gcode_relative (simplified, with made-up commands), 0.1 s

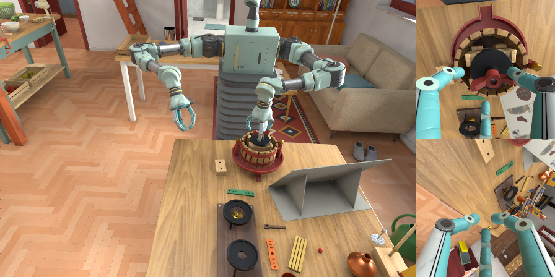R 491 -300 259, 55 32 -77, 66 38 64, 24, tips 0 -20 146, 17 10 146, -17 10 147. L 428 45 207, -3 1 -100, -44 90 2, 83, tips 0 50 146, 43 -25 146, -42 -24 146. Base. Camera 1449 -179 940, -79 -2 -61, -4 100 3

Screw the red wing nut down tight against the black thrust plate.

T1 G91 G1 X0.0 Y0.0 Z0.0 A0.0 B0.0 C0.0 S23.9
T2 G91 G1 X-0.2 Y1.3 Z-1.1 A0.0 B0.0 C0.3 S73.3
